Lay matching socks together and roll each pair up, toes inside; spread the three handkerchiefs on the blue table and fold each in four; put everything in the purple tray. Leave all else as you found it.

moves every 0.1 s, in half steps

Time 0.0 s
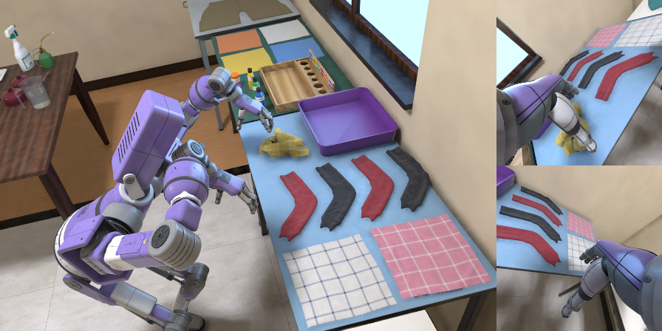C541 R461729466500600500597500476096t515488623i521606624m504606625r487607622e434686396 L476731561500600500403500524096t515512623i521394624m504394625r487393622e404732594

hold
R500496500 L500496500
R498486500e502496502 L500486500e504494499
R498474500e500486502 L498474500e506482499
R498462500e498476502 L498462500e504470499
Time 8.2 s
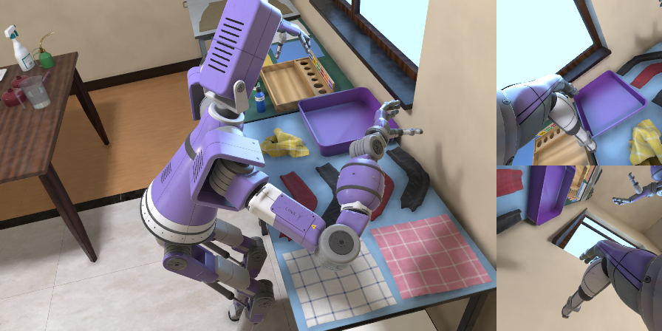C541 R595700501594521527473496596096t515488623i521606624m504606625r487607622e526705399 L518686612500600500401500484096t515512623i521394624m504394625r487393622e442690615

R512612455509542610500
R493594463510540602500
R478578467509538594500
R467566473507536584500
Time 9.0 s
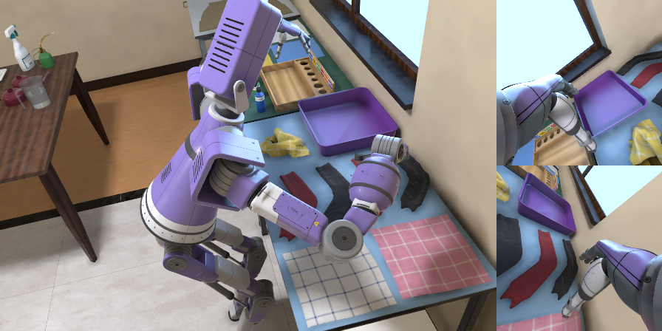C541 R584732487517598501538492592096t515488623i521606624m504606625r487607622e529706404 L518686612500600500401500484096t515512623i521394624m504394625r487393622e442690615

R480510489500516533500
R487506494500510522500
R491504497500506512500
hold
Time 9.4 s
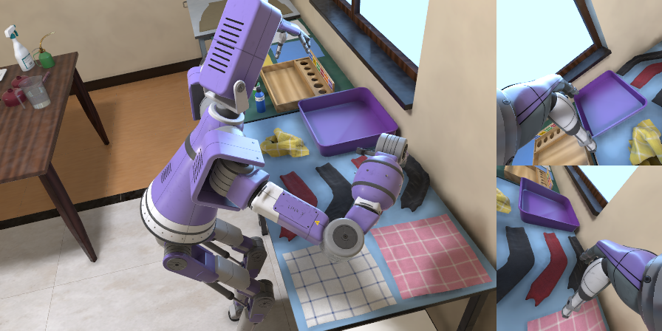C541 R580734486500600500547500588096t515488623i521606624m504606625r487607622e530706405 L518686612500600500401500484096t515512623i521394624m504394625r487393622e442690615

hold
hold
hold
L502504500
L506510501498502500500
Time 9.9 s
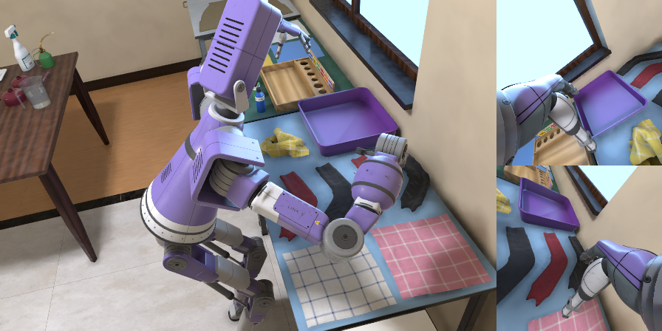C541 R580734486500600500547500588096t515488623i521606624m504606625r487607622e530706405 L518686612500600500401500484096t515512623i521394624m504394625r487393622e442690615

L513518502496506501500
L519526503496508501500e510518498
L525534502496510499500e518526497
L532540498494514499500e522532496
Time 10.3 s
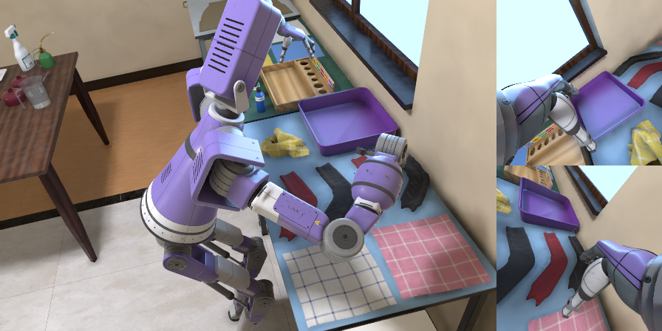C541 R580734486500600500547500588096t515488623i521606624m504606625r487607622e530706405 L522692612500600497401500490096t515512623i521394624m504394625r487393622e444693614

L538548495494516499500e521532494
Re498506502 L545556490493520497500e525536492
L554562484493522497500e531538490
L563568475493524497500e539540489
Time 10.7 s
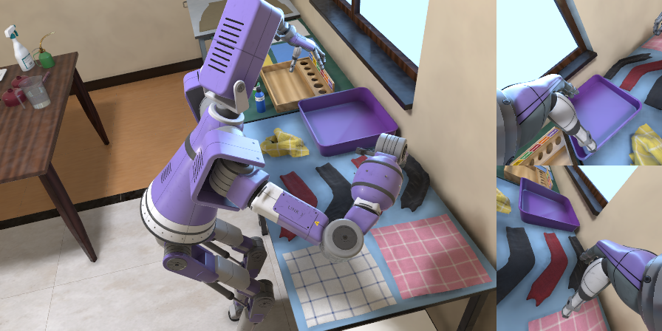C541 R580734486500600500547500588096t515488623i521606624m504606625r487607622e530707406 L530702610500600492400500502096t515512623i521394624m504394625r487393622e449700613

L569568465495528495500e547538488
L573568454497530494500e550536485
L578564446499532494500e556534482
L580562435501534494500e562526481
